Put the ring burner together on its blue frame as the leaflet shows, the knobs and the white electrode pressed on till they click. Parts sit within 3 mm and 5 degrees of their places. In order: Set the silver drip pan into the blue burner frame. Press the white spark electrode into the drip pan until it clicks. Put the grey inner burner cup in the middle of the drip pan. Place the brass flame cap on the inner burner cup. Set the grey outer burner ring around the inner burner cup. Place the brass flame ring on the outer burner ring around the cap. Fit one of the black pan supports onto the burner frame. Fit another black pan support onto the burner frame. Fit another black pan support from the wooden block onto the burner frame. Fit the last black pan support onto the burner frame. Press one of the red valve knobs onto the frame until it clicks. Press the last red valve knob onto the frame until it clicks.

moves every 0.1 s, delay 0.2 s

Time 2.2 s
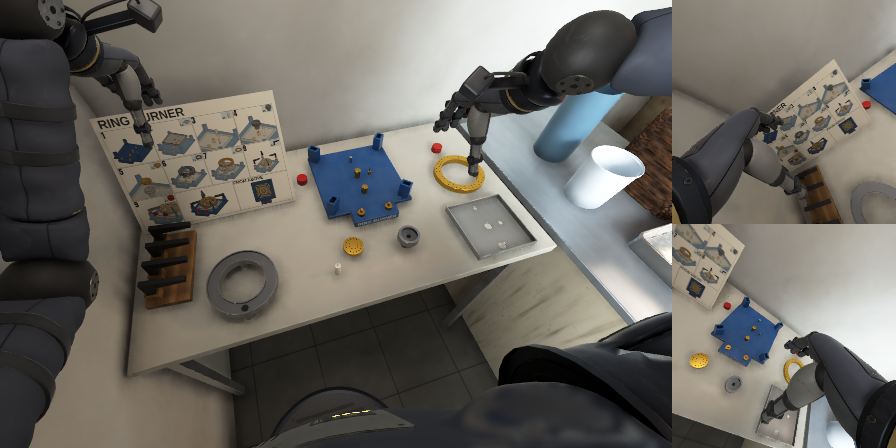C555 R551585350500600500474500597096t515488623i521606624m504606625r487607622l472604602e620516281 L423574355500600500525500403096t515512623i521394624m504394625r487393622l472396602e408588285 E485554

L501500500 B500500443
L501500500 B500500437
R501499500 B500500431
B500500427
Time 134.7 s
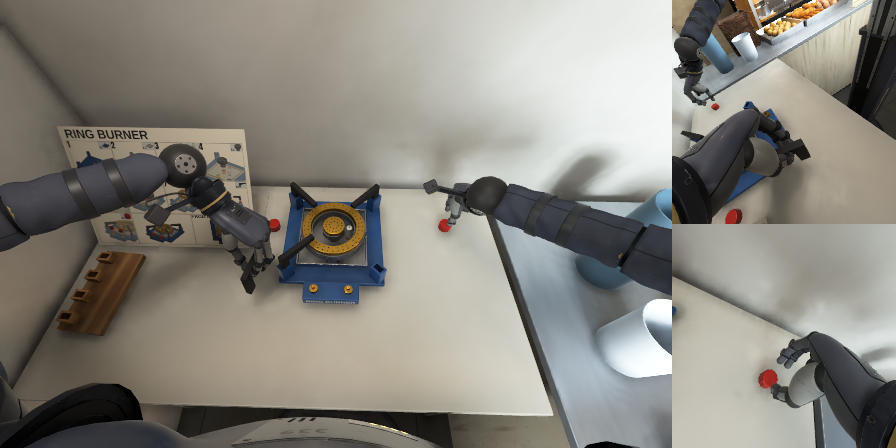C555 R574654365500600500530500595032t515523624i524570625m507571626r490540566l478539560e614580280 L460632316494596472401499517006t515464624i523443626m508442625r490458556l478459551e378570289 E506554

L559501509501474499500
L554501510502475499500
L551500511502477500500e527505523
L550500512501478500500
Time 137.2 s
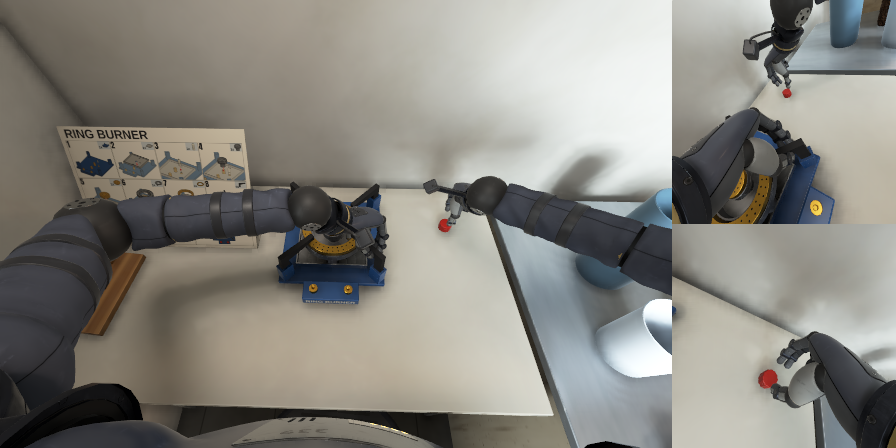C555 R574654365500600500530500595032t515523624i524570625m507571626r490540566l478539560e613580280 L520640330521596482428502430006t516464624i524443626m508443625r490457556l478459551e412589308 E506554

hold
Lm499514493
L499501500
R500501500t500498500i500502500m500502500 Lt503479492i498510496m499510495
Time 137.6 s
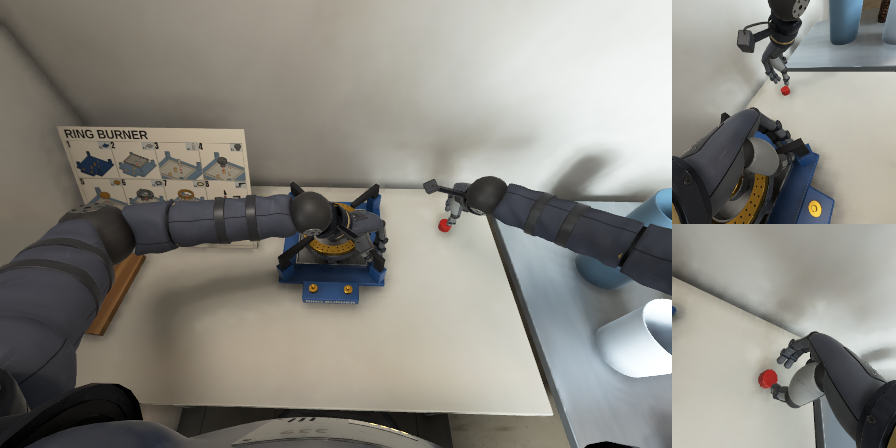C555 R574654366500600500530500595032t515523624i524570625m507571626r490540566l478539560e613580281 L520643330521596482428503430006t515464624i524443626m506443625r490457556l478459551e413590307 E506554

R500506500 Lt501493498i499503499m499504499
R499513500 Lt500501500i500499500m499499500
R499518499 L500502500t500502500i500498500m500498500
R500519499 Lt500503500i500497500m500497500
R500515500 Lt500504500i500496500m500496500
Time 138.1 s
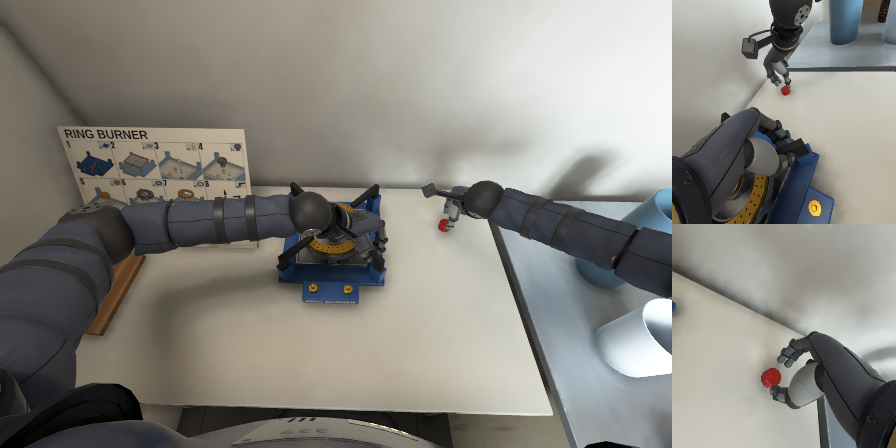C555 R574658365500600500530500595036t514522624i524572625m507573626r490540566l478539560e612581281 L520643330521596482428503430009t515466624i524442626m506441626r490457556l478459551e412590307 E506554

R500509500 L500499500t500511500i500488500m500489500r500502504l500501502
R500505500 L500494500t500511500i499488500m500489500r500501504l500502505
L500488500r500502507l500501504e499492504
L500487500e499491504
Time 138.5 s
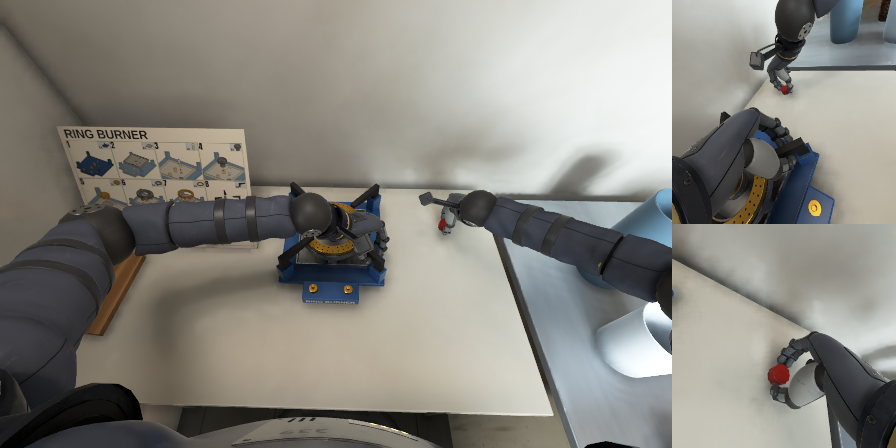C555 R574664365500600500530500595036t514521624i524572625m507573626r490540566l478539560e611584281 L520643330521596482428502430024t515473624i524434626m506434626r490458558l478459552e412590307 E506554

L500489500r500500504l501500502
L500493499r500500502
Lr500500502l500500502
L500500500r500500502l500500502
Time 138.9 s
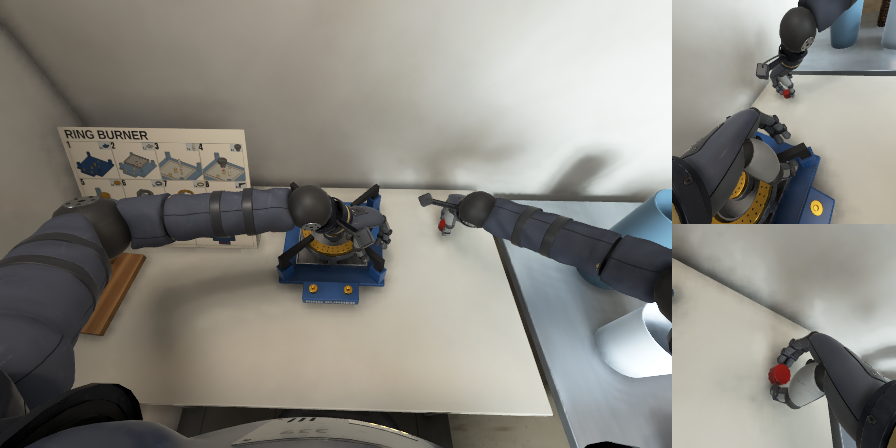C555 R574665365500600500530500595036t514521624i524572625m507573626r490540566l478539560e610585281 L520639330521596482428503430036t515479624i523427626m506428626r490459564l478460556e412588308 E506554

Lr500500502
hold
Ll500500501
Rt501506500i500495500m500494500
hold
Ri500495500 Ll501501501
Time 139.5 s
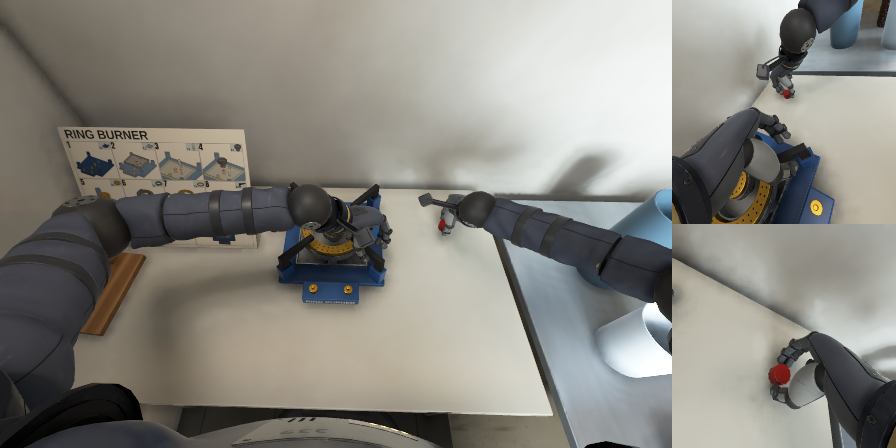C555 R574665365500600500530500595036t514522624i524572625m507573626r490540566l478539560e610585281 L520638330521596482428502430036t515479624i523427626m506428626r490459566l478460559e412587308 E506554

Rt500502500i500495500m500494500
Rt500499500i499500500m500494500
Rt500504499i500498499m499498499
Rt501513497i499496499m499497498r500501498l501501498
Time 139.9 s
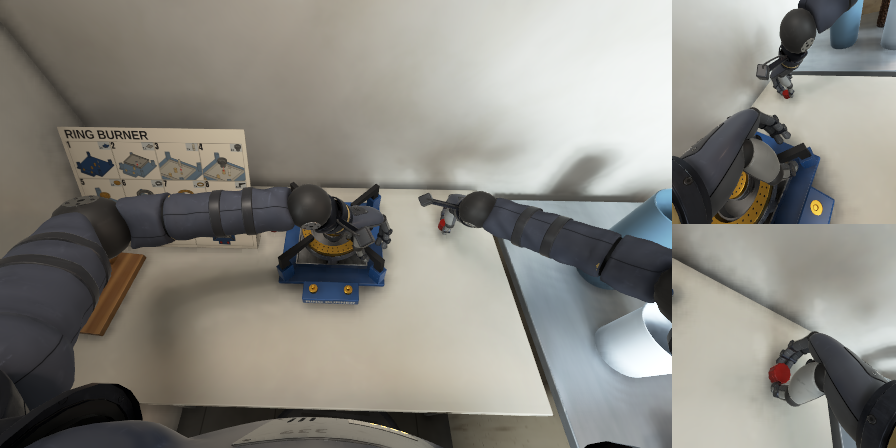C555 R574665365500600500530500595026t515525625i524567626m507566626r490540566l478539560e610585281 L520638330521596482428502430036t515479624i523427626m506428626r490459566l479461560e412587308 E506554

Rt501515497i500495499r500500497
R500494500t501511497l501500497 L497497501502499502500
R499484499t500511497i499493498m500495498r500500497l501500497 L492491504505497505500
R496471497t501513497i499492498m500493498r500500497 L484488509508494509500
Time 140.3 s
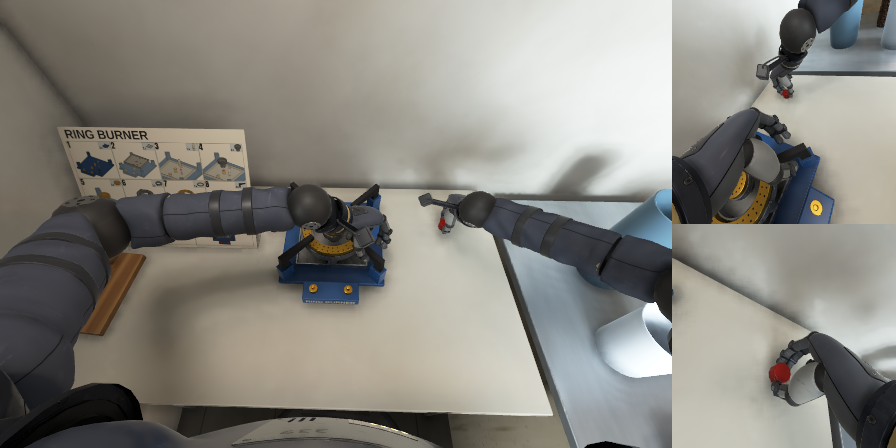C555 R574664365500600500530500595024t515527624i524567626m506566626r490540564l479539558e610585281 L519638330521596482428502430036t515479624i523427626m506428626r490459566l479461560e412587308 E506554

R492460494500499500500r500500497l500500497 L475489513512491515500
R484453489500498500500i499492498r500500497e512479498 L466493517515489520500
R474453481500498500500t501515496m500493497l500500498e509480500 L459496522517488523500
R466459475500498500500t501517495i498491498r500501497l500501498e504486502 L454500526516488524500
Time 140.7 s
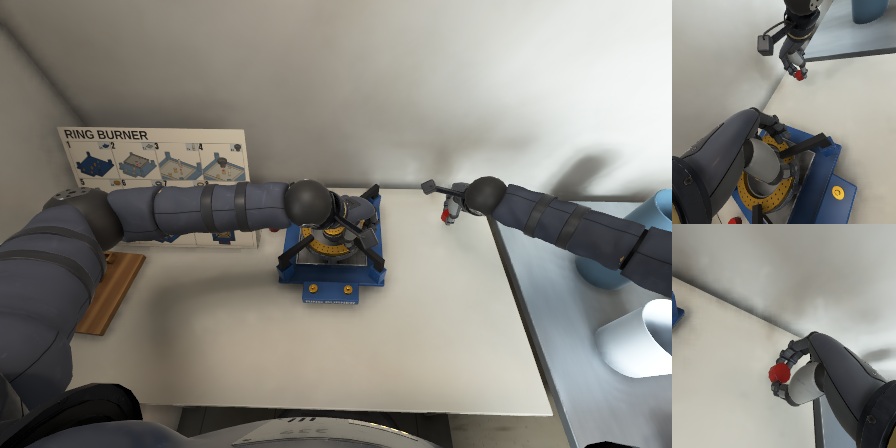C555 R572650363500600500529500596024t515527624i524567625m506565625r490540560l479539555e614580280 L510634335504600498436501423036t515479624i523427626m506428626r490459566l479461560e411584310 E506554

R460466471499497500500t501519494i498490497m500492496l500501498 L451503528513488522500
R456474468499497500500t501520494 L449507529510490519500e491490500
R453481466500496500500i499489497m500491497r499501499l500501499 L449511529507494514500e483491495
R450488465499496500500l500501499 L450515528504497508500e476495489
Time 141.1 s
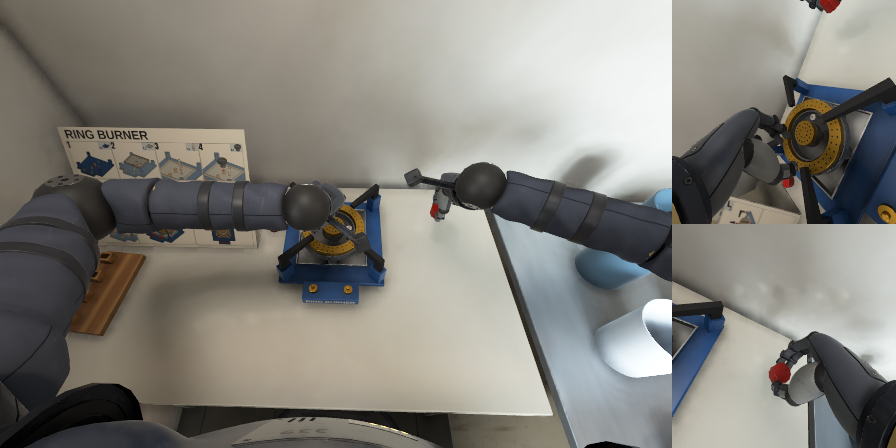C555 R556633352500600501525499597023t515528624i523566625m506565625r490541557l479540552e616574280 L488634348470594517451501413036t515479624i523427626m506428626r490459566l479461560e410580311 E506554

R450494464499496500500 L450520527e473497485
R450500464499496500500r500501499l500501499 L455526524501500501500e476499485
R451506464499497500500 L464532519
R453513466500497500500t502516495i498491497m499493497r500501499 L477532512500500500500
